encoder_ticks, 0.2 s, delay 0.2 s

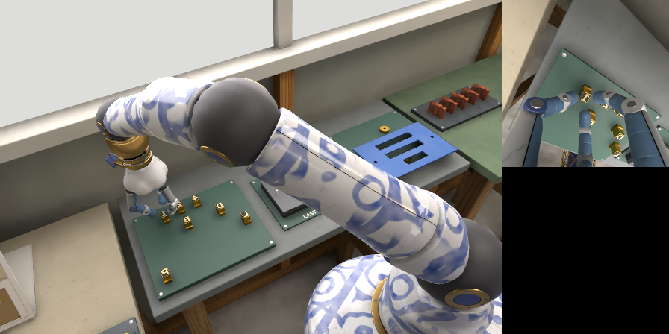R joints -29 50 -31 76 23 62 106, 606 94 48, -2 -5 -100, -33 -94 5, 26, tips 0 -21 147, 18 11 147, -18 10 146. Torso joints 527. Base. Camera 89 346 665, 49 -53 -69, -78 -63 -6
1718,2620,1697,2910,2315,2757,3249,26,0,-21,147,18,11,147,-18,10,146,527,0,0,2048

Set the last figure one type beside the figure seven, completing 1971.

1721,2634,1706,2921,2319,2730,3234,25,0,-20,146,18,11,146,-18,10,146,527,0,0,2048
